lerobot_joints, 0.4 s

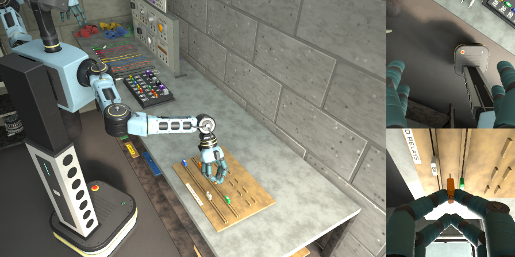R joints 97 132 -100 82 59 -76 -14, 32 -796 968, -23 -40 -89, 86 -51 0, 1, tips 19 -8 130, 19 9 130, -19 5 130, -19 -4 130. L joints 153 52 -122 98 -52 107 -50, 401 269 1262, 0 0 -100, 0 -100 0, 112, tips 19 66 131, 19 -66 131, -19 -66 131, -19 66 131. Torso joints 732. Base. Camera -679 -1098 1828, 68 39 -63, 51 -86 1
{"right_j1.pos": 97.1, "right_j2.pos": 132.2, "right_j3.pos": -100.2, "right_j4.pos": 81.9, "right_j5.pos": 59.1, "right_j6.pos": -76.1, "right_j7.pos": -14.4, "right_grip.pos": 1, "right_thumb_x.pos": 18.7, "right_thumb_y.pos": -8.4, "right_thumb_z.pos": 129.6, "right_index_x.pos": 18.6, "right_index_y.pos": 9.0, "right_index_z.pos": 130.4, "right_middle_x.pos": -18.6, "right_middle_y.pos": 4.9, "right_middle_z.pos": 129.7, "right_ring_x.pos": -18.6, "right_ring_y.pos": -4.1, "right_ring_z.pos": 129.8, "left_j1.pos": 153.1, "left_j2.pos": 52.5, "left_j3.pos": -121.9, "left_j4.pos": 97.8, "left_j5.pos": -52.2, "left_j6.pos": 106.6, "left_j7.pos": -49.7, "left_grip.pos": 100, "left_thumb_x.pos": 18.6, "left_thumb_y.pos": 66.1, "left_thumb_z.pos": 131.0, "left_index_x.pos": 18.6, "left_index_y.pos": -66.1, "left_index_z.pos": 131.0, "left_middle_x.pos": -18.6, "left_middle_y.pos": -66.1, "left_middle_z.pos": 131.0, "left_ring_x.pos": -18.6, "left_ring_y.pos": 66.1, "left_ring_z.pos": 131.0, "t1.pos": 732.0, "forward.pos": 0.0, "left.pos": 0.0, "turn_left.pos": 0.0}

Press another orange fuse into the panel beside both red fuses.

{"right_j1.pos": 96.3, "right_j2.pos": 133.5, "right_j3.pos": -101.1, "right_j4.pos": 105.1, "right_j5.pos": 57.2, "right_j6.pos": -86.1, "right_j7.pos": 5.1, "right_grip.pos": 0, "right_thumb_x.pos": 18.7, "right_thumb_y.pos": 20.4, "right_thumb_z.pos": 109.9, "right_index_x.pos": 18.6, "right_index_y.pos": -33.3, "right_index_z.pos": 93.6, "right_middle_x.pos": -18.6, "right_middle_y.pos": -34.2, "right_middle_z.pos": 94.3, "right_ring_x.pos": -18.6, "right_ring_y.pos": 35.0, "right_ring_z.pos": 93.4, "left_j1.pos": 153.1, "left_j2.pos": 52.3, "left_j3.pos": -121.8, "left_j4.pos": 97.5, "left_j5.pos": -52.1, "left_j6.pos": 106.7, "left_j7.pos": -49.7, "left_grip.pos": 100, "left_thumb_x.pos": 18.6, "left_thumb_y.pos": 66.1, "left_thumb_z.pos": 131.0, "left_index_x.pos": 18.6, "left_index_y.pos": -66.1, "left_index_z.pos": 131.0, "left_middle_x.pos": -18.6, "left_middle_y.pos": -66.1, "left_middle_z.pos": 131.0, "left_ring_x.pos": -18.6, "left_ring_y.pos": 66.1, "left_ring_z.pos": 131.0, "t1.pos": 730.3, "forward.pos": 0.0, "left.pos": 0.0, "turn_left.pos": 0.0}
